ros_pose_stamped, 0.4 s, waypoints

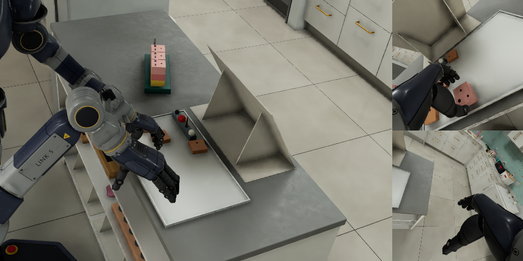R 468 -364 361, 0 0 -100, 100 0 0, 96, tips 15 -12 123, 21 106 124, 4 106 125, -13 107 122, -28 104 102. L 445 102 63, 0 0 -100, -90 -44 0, 66, tips 15 -7 124, 21 -87 126, 4 -87 125, -13 -88 122, -27 -88 110. Base. Camera 505 -1142 1151, 6 78 -63, 100 0 9
right_pose: {position: {x: 0.4684, y: -0.3642, z: 0.3608}, orientation: {x: -0.707, y: -0.707, z: 0.000, w: 0.002}}
right_gripper: {position: 0.0960}
right_thumb: {thumb_x: 0.0149, thumb_y: -0.0120, thumb_z: 0.1231}
right_index: {index_x: 0.0211, index_y: 0.1056, index_z: 0.1242}
right_middle: {middle_x: 0.0039, middle_y: 0.1063, middle_z: 0.1253}
right_ring: {ring_x: -0.0125, ring_y: 0.1067, ring_z: 0.1216}
right_little: {little_x: -0.0281, little_y: 0.1044, little_z: 0.1022}
left_pose: {position: {x: 0.4448, y: 0.1020, z: 0.0631}, orientation: {x: 0.849, y: -0.528, z: -0.001, w: 0.001}}
left_gripper: {position: 0.0656}
left_thumb: {thumb_x: 0.0152, thumb_y: -0.0066, thumb_z: 0.1243}
left_index: {index_x: 0.0214, index_y: -0.0872, index_z: 0.1255}
left_middle: {middle_x: 0.0040, middle_y: -0.0872, middle_z: 0.1255}
left_ring: {ring_x: -0.0126, ring_y: -0.0876, ring_z: 0.1216}
left_little: {little_x: -0.0269, little_y: -0.0880, little_z: 0.1095}
base: {forward: 0.0000, left: 0.0000, turn_left: 0.000}

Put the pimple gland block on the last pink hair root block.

right_pose: {position: {x: 0.4682, y: -0.3638, z: 0.3609}, orientation: {x: -0.707, y: -0.707, z: 0.000, w: 0.002}}
left_pose: {position: {x: 0.4443, y: 0.1025, z: 0.0344}, orientation: {x: 0.849, y: -0.529, z: 0.001, w: 0.004}}
left_gripper: {position: 0.0522}
left_thumb: {thumb_x: 0.0153, thumb_y: -0.0144, thumb_z: 0.1243}
left_index: {index_x: 0.0214, index_y: -0.0820, index_z: 0.1256}
left_middle: {middle_x: 0.0040, middle_y: -0.0826, middle_z: 0.1256}
left_ring: {ring_x: -0.0126, ring_y: -0.0808, ring_z: 0.1216}
left_little: {little_x: -0.0276, little_y: -0.0851, little_z: 0.1092}
base: {forward: -0.0002, left: 0.0000, turn_left: 0.000}
